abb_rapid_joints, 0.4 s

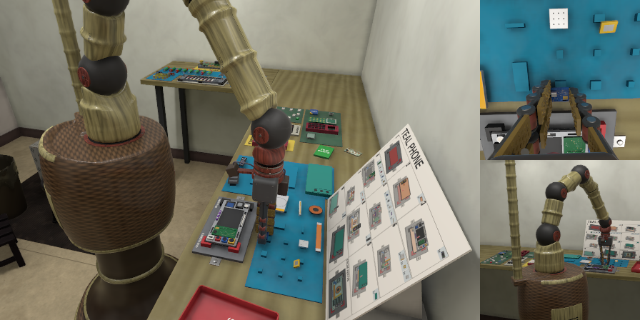R joints 64 20 37 88 0 35 -23, 275 -504 24, 0 0 -100, -66 -75 0, 25. Torso joints 209. Camera -65 -991 577, 42 75 -51, 88 -48 2
MoveAbsJ [64.1,19.6,36.8,88.4,0.0,35.1,-22.7], vmax, fine, tool0;
g_MoveTo 24.5;
Set_torso [209.4];

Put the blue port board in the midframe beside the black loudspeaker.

MoveAbsJ [63.4,18.4,35.9,88.6,0.0,37.0,-21.9], vmax, fine, tool0;
g_MoveTo 20.0;
